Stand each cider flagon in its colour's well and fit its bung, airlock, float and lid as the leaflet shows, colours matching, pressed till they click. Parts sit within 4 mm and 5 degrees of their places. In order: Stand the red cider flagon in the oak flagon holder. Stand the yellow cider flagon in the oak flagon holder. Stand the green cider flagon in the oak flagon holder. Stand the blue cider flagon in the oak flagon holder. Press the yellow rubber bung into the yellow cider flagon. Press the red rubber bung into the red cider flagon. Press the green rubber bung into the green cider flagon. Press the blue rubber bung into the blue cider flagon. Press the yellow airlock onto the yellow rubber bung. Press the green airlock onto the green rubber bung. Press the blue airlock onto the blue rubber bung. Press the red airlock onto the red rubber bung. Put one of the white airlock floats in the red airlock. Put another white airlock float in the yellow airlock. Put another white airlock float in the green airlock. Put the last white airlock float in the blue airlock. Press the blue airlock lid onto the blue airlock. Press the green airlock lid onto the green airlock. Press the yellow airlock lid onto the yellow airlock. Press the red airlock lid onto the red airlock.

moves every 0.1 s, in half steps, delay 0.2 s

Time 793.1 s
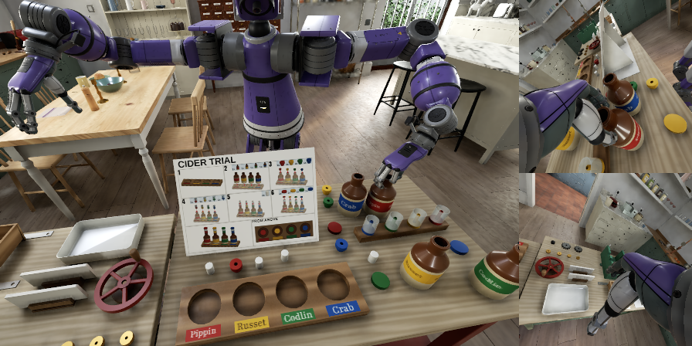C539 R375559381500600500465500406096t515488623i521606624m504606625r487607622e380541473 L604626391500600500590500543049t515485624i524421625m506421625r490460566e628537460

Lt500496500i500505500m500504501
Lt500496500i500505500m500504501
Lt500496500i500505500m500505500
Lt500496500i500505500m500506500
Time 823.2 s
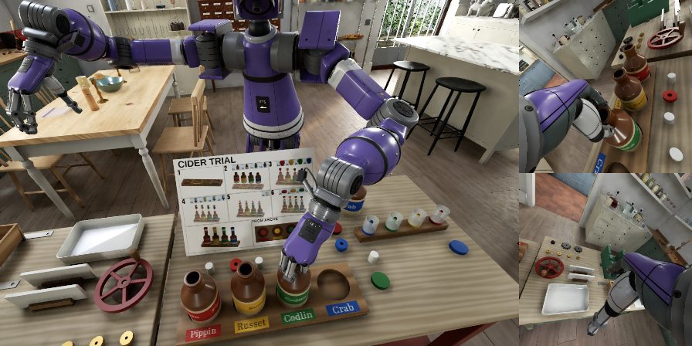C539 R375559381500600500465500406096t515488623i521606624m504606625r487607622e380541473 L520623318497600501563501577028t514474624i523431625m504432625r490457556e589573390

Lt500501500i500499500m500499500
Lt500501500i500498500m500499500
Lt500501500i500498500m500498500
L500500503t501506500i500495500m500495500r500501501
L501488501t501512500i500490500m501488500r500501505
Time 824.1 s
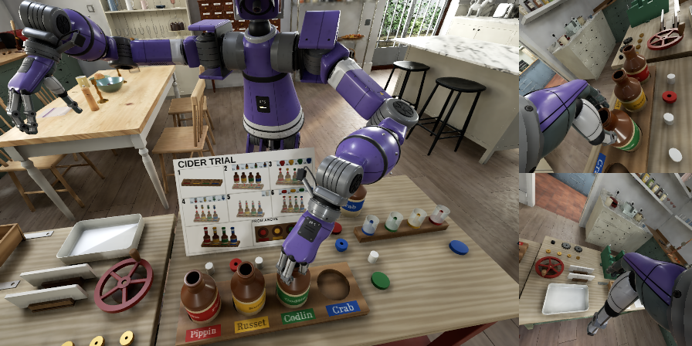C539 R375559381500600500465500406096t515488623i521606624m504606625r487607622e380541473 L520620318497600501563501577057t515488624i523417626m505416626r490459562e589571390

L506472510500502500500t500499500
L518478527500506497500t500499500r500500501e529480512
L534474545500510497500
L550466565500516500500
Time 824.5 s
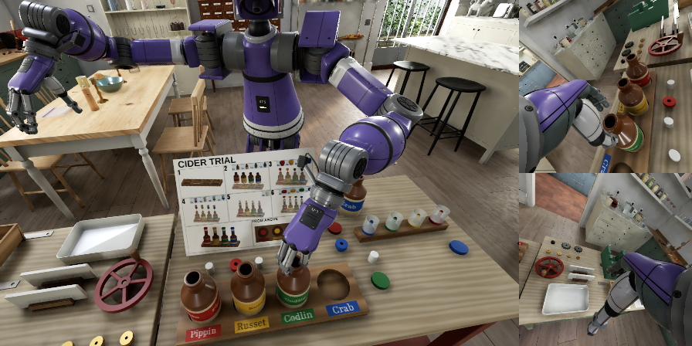C539 R375559381500600500465500406096t515488623i521606624m504606625r487607622e380541473 L521612320498600500564501577056t515489624i524417626m507418626r490460565e593568390

L566460583500520500500
L577456592501524499500
L584460594501524499500
L588468596501524499500
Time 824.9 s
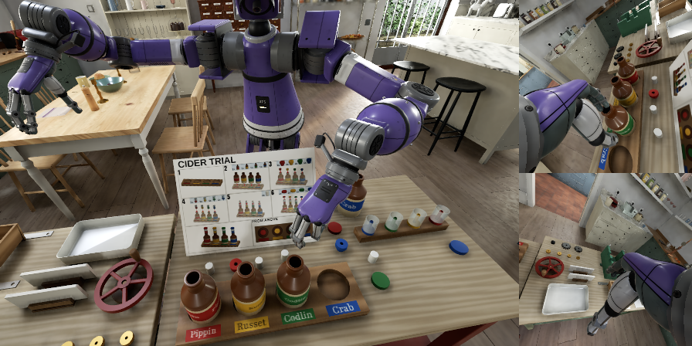C539 R375559381500600500465500406096t515488623i521606624m504606625r487607622e380541473 L533605334499600500573501569056t515488624i524418626m507418626r490460566e609560402

L589476597501526499500
L588488599503526500500
L588500599501526501500e535398606
L586516600501526501500e521412602
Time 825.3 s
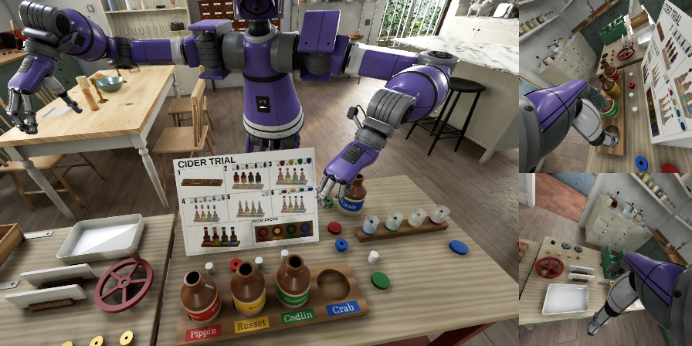C539 R375559381500600500465500406096t515488623i521606624m504606625r487607622e380541473 L551598355500600499584500554056t515488624i524418626m507418626r490460566e623541423

L582526598500526500500
L576536595501524499500
L564542587503522500500
L551542572503520500500
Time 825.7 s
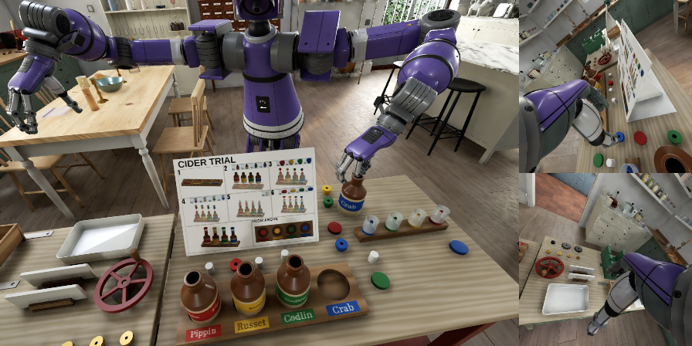C539 R375559381500600500465500406096t515488623i521606624m504606625r487607622e380541473 L569602376500600499593500538056t515488624i524418626m507418626r490460566e626525443

L540538563500516500500
L527530546500512500500
L518520529
L509512513501504499500
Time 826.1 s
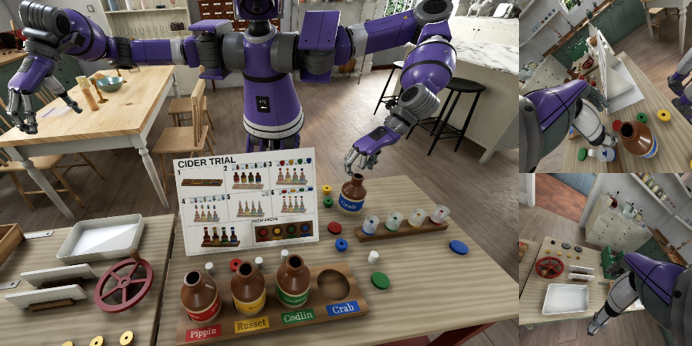C539 R375559381500600500465500406096t515488623i521606624m504606625r487607622e380541473 L578610391500600499597501526056t515488624i524418626m507418626r490460566e626523452

L504504504
hold
hold
L500512500
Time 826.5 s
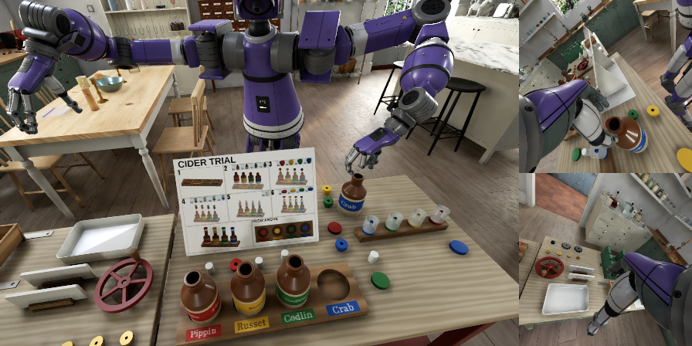C539 R375559381500600500465500406096t515488623i521606624m504606625r487607622e380541473 L580612393500600500597500523056t515488624i524418626m507418626r490460566e626523452

L500526500
L500542500
L500550500
L500546500
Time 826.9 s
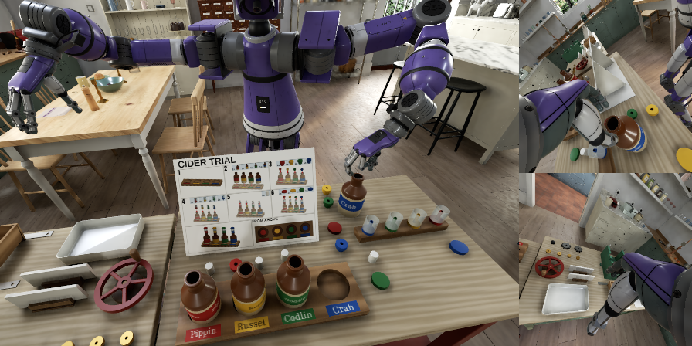C539 R375559381500600500465500406096t515488623i521606624m504606625r487607622e380541473 L580616393500600500597500523056t515488624i524418626m507418626r490460566e627525450

L500534500t500497500i500502500m500503500
L500520500t500496500
L500510500t501486498i499506499m500507498r500500498
L500504500t500497500i500502500m500502500r500501500
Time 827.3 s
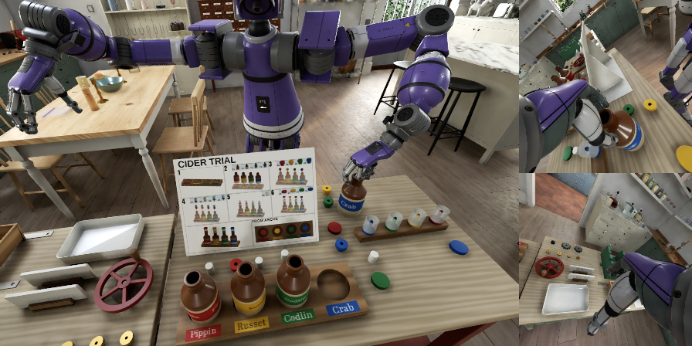C539 R375559381500600500465500406096t515488623i521606624m504606625r487607622e380541473 L580625393500600500597500523053t515487624i524419626m507419626r490460566e627529446

Lt500503500m500499500r500500501
Lt500501501i500502500m500501501r500500501
Lt500497500i500505500m500505500
Li500506500
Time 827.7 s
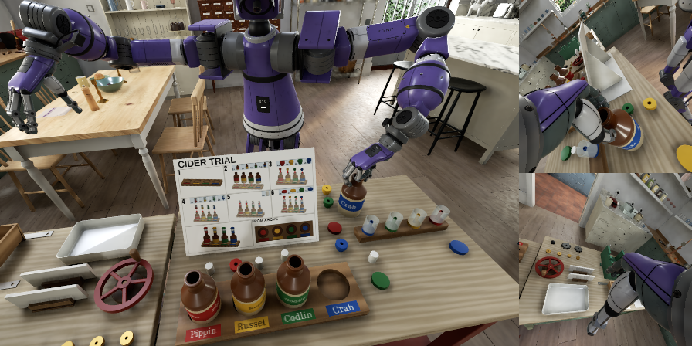C539 R375559381500600500465500406096t515488623i521606624m504606625r487607622e380541473 L580625393500600500597500523047t515483624i524421626m507422625r490460566e627529446

Lt500496500i500505500m500505500
Lt500497500i500506500m500505500
Lt500497500i500506500m500505500
Lt500497500i500501500m500501500
